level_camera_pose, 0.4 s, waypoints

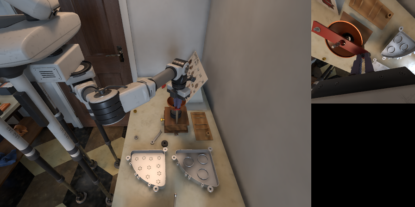R 88 552 595, 0 100 0, 69 0 -72, 10. Base. Camera 786, -3 67 74, 100 5 0
R522638399500600500569500428010 B500500500

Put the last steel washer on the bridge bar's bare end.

R522639399499600499569500428000 B500501500
